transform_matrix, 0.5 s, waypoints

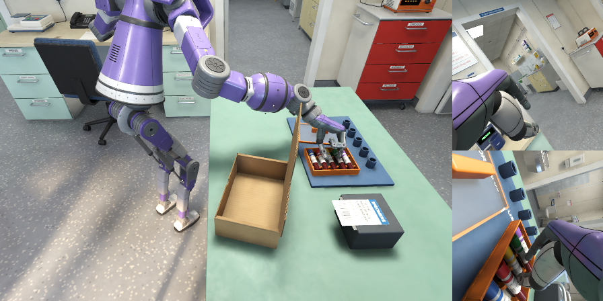R 123 -785 47, -41 -47 -78, 68 -73 9, 14, tips 14 26 124, 15 67 125, 6 43 74, -10 40 66. L 487 349 242, 57 8 -82, -81 -12 -57, 16, tips 15 -25 124, 15 -68 126, 6 -43 75, -10 -40 66. Base. Camera -594 -955 626, 57 50 -65, 66 -75 0
right matrix: 0.612 0.678 -0.406 0.123 0.496 -0.729 -0.471 -0.785 -0.616 0.087 -0.783 0.047; gripper: 0.014; thumb: 0.014 0.026 0.124; index: 0.015 0.067 0.125; middle: 0.006 0.043 0.074; ring: -0.010 0.040 0.066
left matrix: 0.142 -0.811 0.568 0.487 -0.990 -0.118 0.080 0.349 0.002 -0.574 -0.819 0.242; gripper: 0.016; thumb: 0.015 -0.025 0.124; index: 0.015 -0.068 0.126; middle: 0.006 -0.043 0.075; ring: -0.010 -0.040 0.066
base: 0.000 0.000 0.000

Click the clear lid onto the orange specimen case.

right matrix: 0.759 0.502 -0.416 0.145 0.356 -0.853 -0.381 -0.765 -0.546 0.141 -0.826 0.108; gripper: 0.020; thumb: 0.016 0.023 0.124; index: 0.015 0.070 0.125; ring: -0.010 0.040 0.065
left matrix: 0.143 -0.811 0.568 0.487 -0.990 -0.117 0.081 0.348 0.001 -0.573 -0.819 0.243
